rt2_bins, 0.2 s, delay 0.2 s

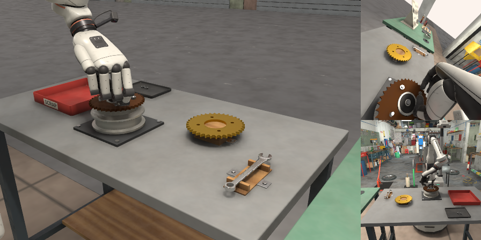R 530 -26 85, 3 0 -100, -11 -99 0, 8, tips 24 46 154, 25 88 156, 9 61 105, -14 57 93, -30 55 85. Base. Camera 18 -751 409, 66 64 -39, 69 -73 -1

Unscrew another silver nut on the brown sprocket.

0 129 129 128 127 128 47 241 128 128 128 128 128 128 128 128 128 128 128 128 128 128 128 128 128 128
